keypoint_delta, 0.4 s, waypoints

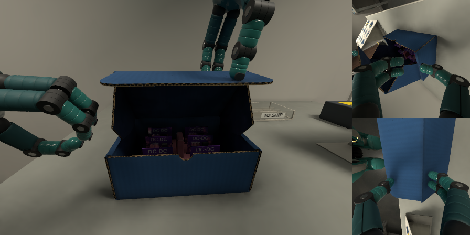R 68 10 211, -12 98 -14, -8 13 99, 71, tips 0 -45 146, 12 43 147, -12 44 147. L -121 96 165, 73 57 37, -67 70 25, 29, tips 0 25 129, 12 -21 131, -12 -21 131. Base. Head 0 22. Camera 1068, 0 37 93, 100 0 0

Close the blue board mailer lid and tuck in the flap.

R500500500501499496500501505t500500500i500501500m500500500 L470450559401583470524517474t500537516i500465515m500465515 B500500500
